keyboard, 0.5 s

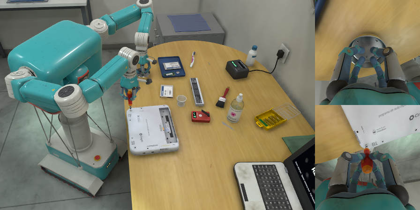R -104 793 874, -3 100 0, -83 -2 -56, 17, tips 0 -16 122, 14 0 122, 0 14 122, -16 0 122. L -64 899 1207, 0 100 0, 16 0 -99, 22, tips 0 18 123, 18 0 123, 0 -18 123, -18 0 123. Base. Camera 1674, 2 69 72, 100 -3 0

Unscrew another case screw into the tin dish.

R> r8 x15 thumb 0 -1 1 index 1 0 1 middle -1 -3 -5 ring -1 -1 1
